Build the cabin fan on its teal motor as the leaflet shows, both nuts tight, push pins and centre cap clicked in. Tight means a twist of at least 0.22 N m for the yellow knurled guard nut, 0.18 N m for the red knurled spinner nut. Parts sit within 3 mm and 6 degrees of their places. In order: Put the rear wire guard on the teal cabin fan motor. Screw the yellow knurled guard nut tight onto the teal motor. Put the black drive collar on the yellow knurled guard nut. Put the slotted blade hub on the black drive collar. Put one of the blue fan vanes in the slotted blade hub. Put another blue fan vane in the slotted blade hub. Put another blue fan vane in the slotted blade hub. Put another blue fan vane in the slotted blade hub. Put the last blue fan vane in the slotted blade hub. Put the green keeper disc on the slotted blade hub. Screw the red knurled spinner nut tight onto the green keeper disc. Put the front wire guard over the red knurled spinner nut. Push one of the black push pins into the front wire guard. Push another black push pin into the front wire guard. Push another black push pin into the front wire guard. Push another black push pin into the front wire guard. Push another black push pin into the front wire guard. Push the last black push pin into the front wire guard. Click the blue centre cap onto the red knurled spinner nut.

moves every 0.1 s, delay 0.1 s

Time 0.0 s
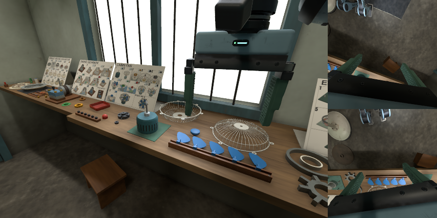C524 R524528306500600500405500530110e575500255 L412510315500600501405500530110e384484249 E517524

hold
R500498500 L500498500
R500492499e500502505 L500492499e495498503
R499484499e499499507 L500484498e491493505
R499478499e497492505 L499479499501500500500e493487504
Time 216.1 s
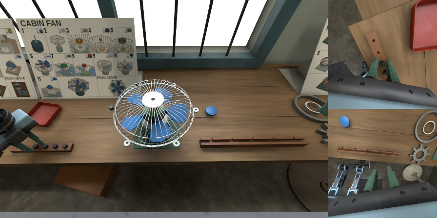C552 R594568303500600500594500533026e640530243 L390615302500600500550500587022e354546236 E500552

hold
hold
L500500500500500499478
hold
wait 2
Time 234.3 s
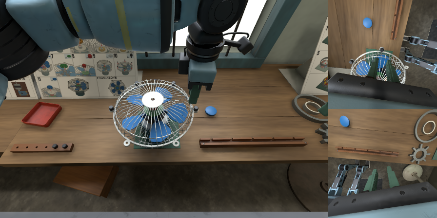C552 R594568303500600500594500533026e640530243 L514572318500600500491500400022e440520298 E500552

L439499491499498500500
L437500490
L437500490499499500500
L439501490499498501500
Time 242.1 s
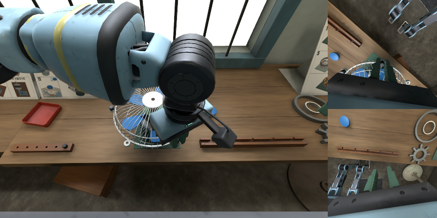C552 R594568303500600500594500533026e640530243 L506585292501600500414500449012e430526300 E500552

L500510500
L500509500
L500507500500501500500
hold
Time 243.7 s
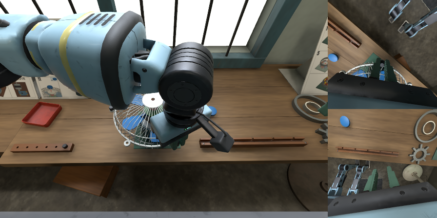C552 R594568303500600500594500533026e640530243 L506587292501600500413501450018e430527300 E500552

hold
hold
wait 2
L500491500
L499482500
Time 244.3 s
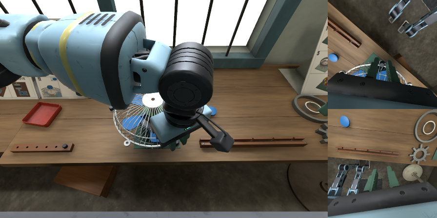C552 R594568303500600500594500533026e640530243 L506586292501600500413501450022e430526300 E500552

L498478500
L496478501500499501500
L488475502
L476474503500498500500
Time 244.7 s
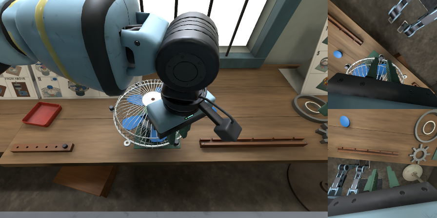C552 R594568303500600500594500533026e640530243 L505577292500600500414500449022e429523299 E500552

L462482504500496500500
L451491506500496500500e451496488
L445497507500496500500
L442501507499495501500
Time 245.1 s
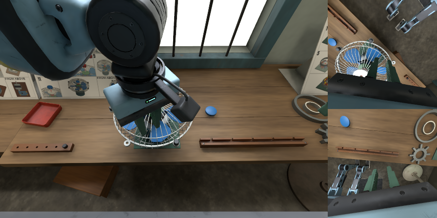C552 R594568303500600500594500533026e640530243 L487570294501600501417501445022e413519295 E500552

L443506506499495501500
L445511506500496500500
L447519506500496500500
L449526506500496501500e458516469
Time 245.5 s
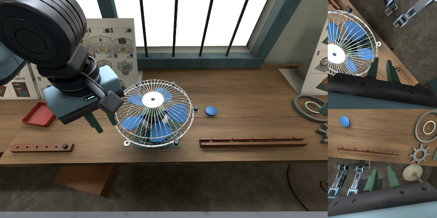C552 R594568303500600500594500533026e640530243 L459575297501600500421501439022e383527281 E500552

L451530506500496501500
L453532505500496500500
L453533505500496500500
L452533505500496501500
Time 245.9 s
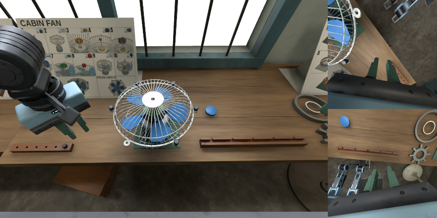C552 R594568303500600500594500533026e640530243 L437589299501600500425501434022e367535266 E500552

L453532506500496501500
L457530505500496500500
L467523504501497500500
L477516503501498501500e493501485
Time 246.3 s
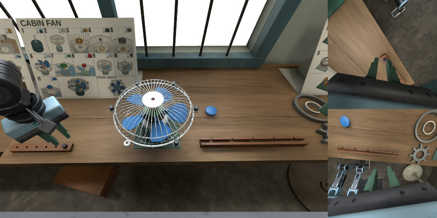C552 R594568303500600500594500533026e640530243 L420601301501600500429500430022e361540255 E500552

L489508501500499501500
hold
L500500500
hold
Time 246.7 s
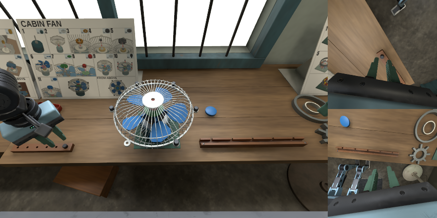C552 R594568303500600500594500533026e640530243 L416604301500600500429500429022e359541251 E500552

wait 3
L500510500
L500519500
L501520499
L501517499
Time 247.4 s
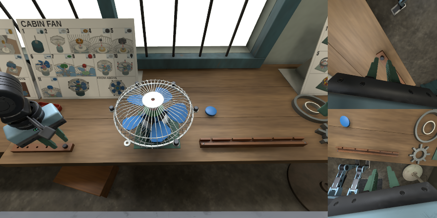C552 R594568303500600500594500533026e640530243 L416609301500600500429500429022e359543252 E500552

L500515500
L500513500
L500507500
L500502500
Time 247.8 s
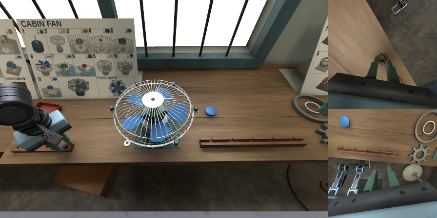C552 R594568303500600500594500533026e640530243 L416615301500600500429500429022e359545252 E500552

hold
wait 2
L500500500500500500477
hold
hold
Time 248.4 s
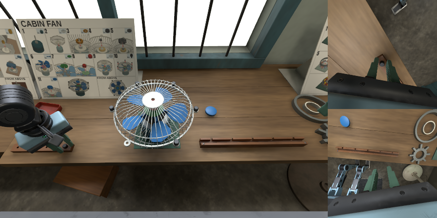C552 R594568303500600500594500533026e640530243 L416616301500600500429500429017e359545252 E500552

hold
hold
hold
L500491500
L500482500
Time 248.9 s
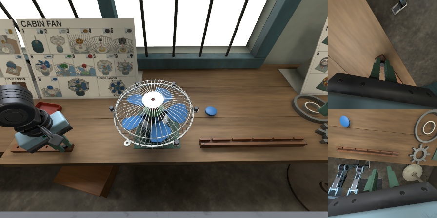C552 R594568303500600500594500533026e640530243 L416614301500600500429500429013e359544252 E500552

L502477500500501500500
L505476499500504500500
L516471498500511500500
L529468495500519500500e508487518
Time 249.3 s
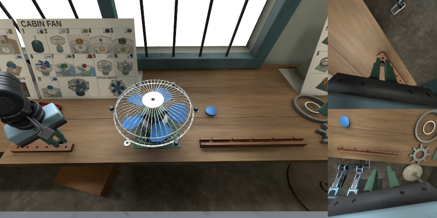C552 R594568303500600500594500533026e640530243 L419603301500600500424500435013e360541253 E500552

L541467493500526500500e516484529
L548467492499532500500e523485537
L551468492499534500500e528484540
L551469491500533500500e532482539
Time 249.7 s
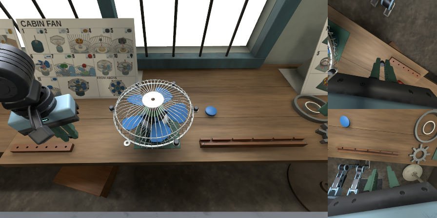C552 R594568303500600500594500533026e640530243 L437590298500600500405500470013e366536263 E500552

L551467491500533499500e536481538
Re500500500 L551469491499534499500e540481535
L549473492500532500500
L544480493500528500500
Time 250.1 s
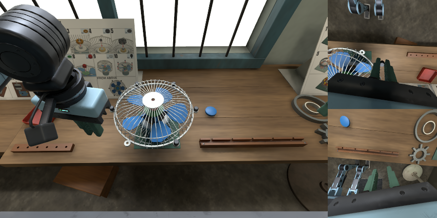C552 R594569303500600500594500533026e640530243 L462575294500600500403500526013e386526283 E500552

L533492494500522499500
L521506496500515499500
L512514498500508499500
L506517499500503500500
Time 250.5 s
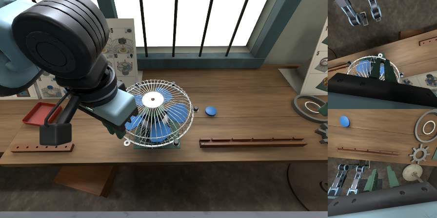C552 R594568303500600500594500533026e640530243 L473575292500600500413500549013e396526290 E500552

L502511500500501500500
hold
hold
hold
L500500500
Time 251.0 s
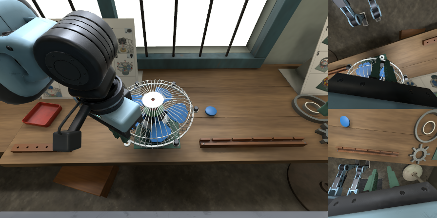C552 R594568303500600500594500533026e640530243 L473578292500600500413500550013e396528290 E500552

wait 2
L500508500
L500515500
L500515499
L500512499e500502500
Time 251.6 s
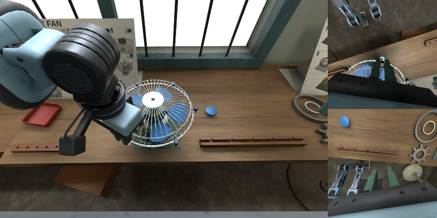C552 R594568303500600500594500533026e640530243 L473582292500600500413500550013e396530291 E500552

L500511500e499501500
L501510500e500505501
L500510499
L500510499
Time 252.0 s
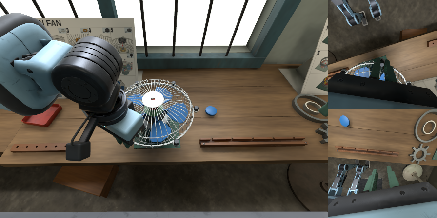C552 R594568303500600500594500533026e640530243 L473586292500600501413500550013e396531291 E500552

hold
hold
hold
L500502500
L500499500
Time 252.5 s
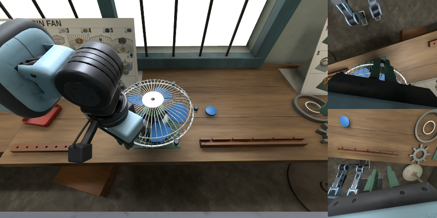C552 R594568303500600500594500533026e640530243 L473587292500600501413500550013e396532291 E500552

hold
hold
hold
L500499499500500500510
L500499499500500500509
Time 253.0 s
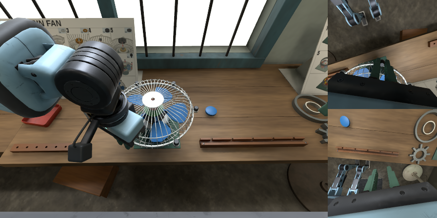C552 R594568303500600500594500533026e640530243 L473587292500600500413500550015e397532291 E500552

hold
hold
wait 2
R492506506500498500533 L500491501
R483514513500495500500 L499482501
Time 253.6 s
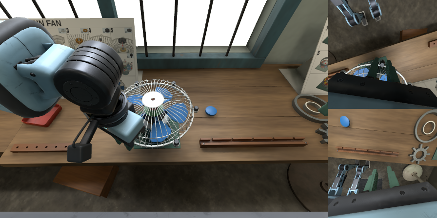C552 R594568303500600500594500533026e640530243 L473587292500600500413500550022e397532291 E500552

R473521520500493500500 L497477501500499500500
R466526524500492500500 L493476502500498500500
R462528527500490500500 L482477504500494500500
R462529527500490500500e477500539 L470480506500489500500
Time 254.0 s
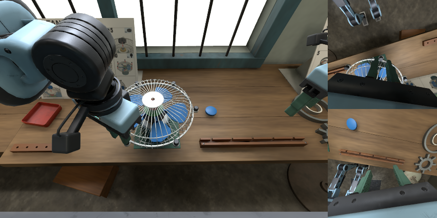C552 R583577311500600500590500543059e635529255 L472577292500600500413500549022e395527290 E500552

R461529527500490500500e475502538 L455487509500483500500
R461529528501490500500e472504537 L444493511500479500500
R461529528501490501500e470507535 L439496511499478501500
R462529528501490501500 L438495512499478501500e461507458
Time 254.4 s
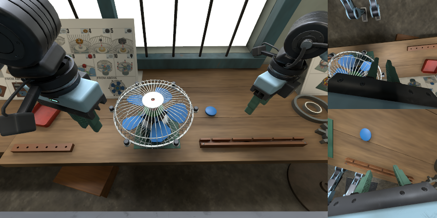C552 R564591325500600499582500558059e620531276 L450571296501600500402500522022e374527273 E500552

R464527527501491500500 L439495513500477501500e466504457
R466526524501491500500 L439495513501477501500
R474521519501493500500 L438496512500478501500
R483513513500495500500 L441496511500479500500
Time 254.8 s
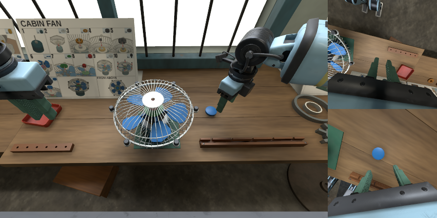C552 R549602335500600499574500568059e608535286 L426569301500600500400500492022e363529259 E500552

R491506507 L455497509500483500500
L469498506500488501500
L485498504
L496499501
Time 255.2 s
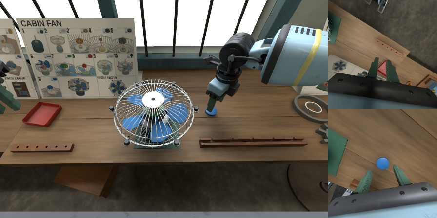C552 R545606338500600499571500571059e603537290 L404568305501600500406500465022e357533247 E500552

L500500500
hold
hold
R499509502
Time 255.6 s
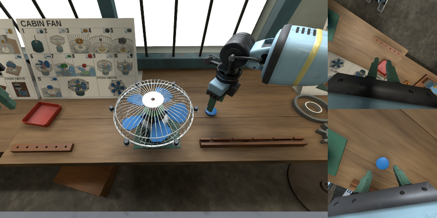C552 R545606338500600499571500571059e603537290 L404568305500600500406500465022e357533247 E500552

R499518504
R499520503
R499516501501500500500
R499514500
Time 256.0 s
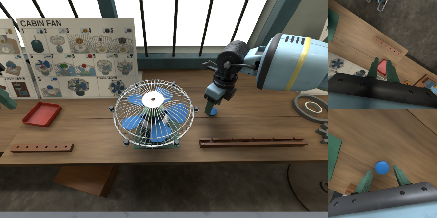C552 R544612339500600499571500571059e602540290 L404568305500600500406500465022e357533247 E500552

R500513500
R500508500
R500503500
hold
